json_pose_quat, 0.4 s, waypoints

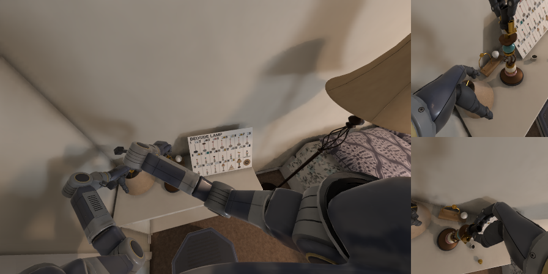R 492 108 329, 0 0 -100, 93 -37 0, 18, tips 14 28 124, 24 61 125, 6 61 126, -10 43 56, -22 42 51. L 462 280 223, -9 -19 -98, -90 43 0, 96, tips 14 10 124, 24 -103 125, 6 -104 125, -10 -40 66, -22 -39 60. Base. Camera 109 -16 902, 62 -15 -77, -23 -97 0
{"right": {"position": [0.492, 0.108, 0.329], "rotation": [0.003, 0.826, 0.563, 0.000], "gripper": 0.018, "thumb": [0.014, 0.028, 0.124], "index": [0.024, 0.061, 0.125], "middle": [0.006, 0.061, 0.126], "ring": [-0.010, 0.043, 0.056], "little": [-0.022, 0.042, 0.051]}, "left": {"position": [0.462, 0.280, 0.223], "rotation": [0.089, 0.533, -0.840, 0.057], "gripper": 0.096, "thumb": [0.014, 0.010, 0.124], "index": [0.024, -0.103, 0.125], "middle": [0.006, -0.104, 0.125], "ring": [-0.010, -0.040, 0.066], "little": [-0.022, -0.039, 0.060]}, "base": [0.000, 0.000, 0.000]}

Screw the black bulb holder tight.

{"right": {"position": [0.492, 0.109, 0.329], "rotation": [-0.001, 0.658, 0.753, -0.001], "gripper": 0.029, "thumb": [0.015, 0.024, 0.124], "index": [0.024, 0.068, 0.125], "middle": [0.006, 0.070, 0.126], "ring": [-0.010, 0.042, 0.059], "little": [-0.022, 0.041, 0.054]}, "left": {"thumb": [0.015, 0.009, 0.125], "middle": [0.006, -0.104, 0.126], "ring": [-0.010, -0.040, 0.065], "little": [-0.021, -0.039, 0.059]}}
